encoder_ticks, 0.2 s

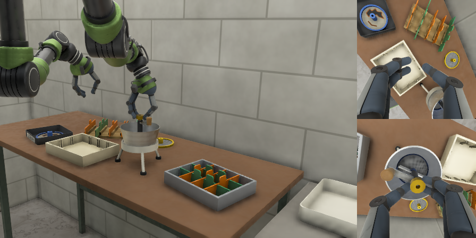R joints -52 42 46 -31 -96 -75, 485 237 197, -7 11 -99, -58 80 13, 20, tips 0 -19 144, 12 20 146, -12 18 146. L joints 54 -10 121 44 -78 103, 390 505 253, 29 25 -92, 92 -36 19, 22, tips 0 20 145, 12 -19 147, -12 -19 147. Torso joints 834. Base. Camera -125 -812 497, 58 77 -25, 80 -59 3
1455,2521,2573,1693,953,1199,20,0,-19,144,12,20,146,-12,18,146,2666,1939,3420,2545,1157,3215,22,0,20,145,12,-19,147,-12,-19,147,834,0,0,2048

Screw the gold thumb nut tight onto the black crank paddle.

1468,2592,2440,1806,832,1569,6,0,4,133,12,-1,138,-12,-2,138,2666,1939,3420,2545,1157,3215,22,0,20,145,12,-19,147,-12,-19,147,834,0,0,2048
